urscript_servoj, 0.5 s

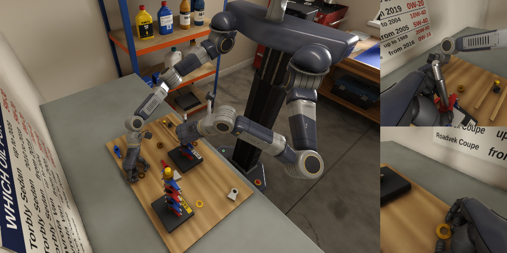R joints 14 60 -72 34 94 -41 -11, 666 -29 9, -17 44 -88, 94 34 0, 22, tips 17 21 106, 17 73 107, 6 43 74, -10 40 66, -22 39 60. L joints 41 59 -73 104 68 -67 33, 460 10 186, -23 -41 -88, -88 48 0, 11, tips 16 -29 124, 16 -65 125, 7 -45 63, -10 -43 56, -22 -42 51. Torso joints 585. Base. Camera 792 462 808, -43 -55 -72, -79 61 1
servoj([0.2378, 1.0540, -1.2511, 0.6001, 1.6452, -0.7072, -0.1889]) # right
rq_move(196) # right
set_thumb([0.017, 0.021, 0.106]) # right
set_index([0.017, 0.073, 0.107]) # right
set_middle([0.006, 0.043, 0.074]) # right
set_ring([-0.010, 0.040, 0.066]) # right
set_little([-0.022, 0.039, 0.060]) # right
servoj([0.7223, 1.0230, -1.2809, 1.8204, 1.1815, -1.1638, 0.5807]) # left
rq_move(226) # left
set_thumb([0.016, -0.029, 0.124]) # left
set_index([0.016, -0.065, 0.125]) # left
set_middle([0.007, -0.045, 0.063]) # left
set_ring([-0.010, -0.043, 0.056]) # left
set_little([-0.022, -0.042, 0.051]) # left
set_torso([0.585])
set_base([0.000, 0.000, 0.0000])

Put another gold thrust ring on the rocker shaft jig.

servoj([0.2363, 1.0530, -1.2506, 0.5976, 1.6456, -0.7069, -0.1908]) # right
rq_move(219) # right
set_thumb([0.017, 0.026, 0.106]) # right
set_index([0.018, 0.065, 0.107]) # right
servoj([0.7217, 1.0245, -1.2800, 1.8195, 1.1834, -1.1646, 0.5802]) # left
rq_move(219) # left
set_thumb([0.015, -0.027, 0.124]) # left
set_index([0.015, -0.067, 0.126]) # left
set_ring([-0.011, -0.042, 0.056]) # left
set_little([-0.021, -0.042, 0.051]) # left
set_base([0.000, 0.000, -0.0001])
